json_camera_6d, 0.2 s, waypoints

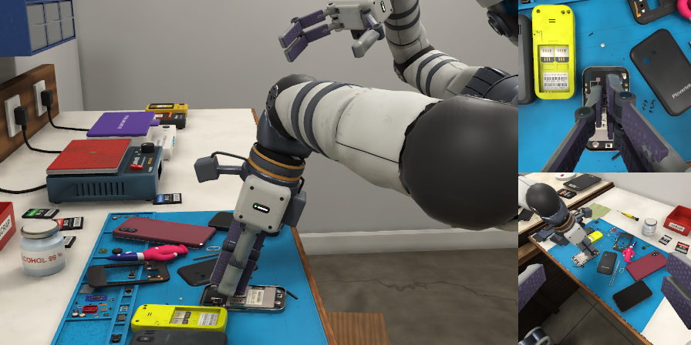R 88 -178 857, -58 67 -46, -72 -16 67, 120. L -35 130 707, -34 88 34, 8 -33 94, 3. Camera 374, 0 -95 -31
{"right": {"position": [0.088, -0.178, 0.857], "rotation": [-0.376, -0.723, -0.580, -0.722, -0.164, 0.673], "gripper": 0.120}, "left": {"position": [-0.035, 0.130, 0.707], "rotation": [-0.938, -0.344, -0.042, 0.079, -0.329, 0.941], "gripper": 0.003}}

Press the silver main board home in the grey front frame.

{"right": {"position": [0.088, -0.178, 0.857], "rotation": [-0.376, -0.723, -0.580, -0.721, -0.165, 0.673], "gripper": 0.120}, "left": {"position": [-0.034, 0.140, 0.710], "rotation": [-0.942, -0.334, -0.038, 0.079, -0.330, 0.941], "gripper": 0.007}}
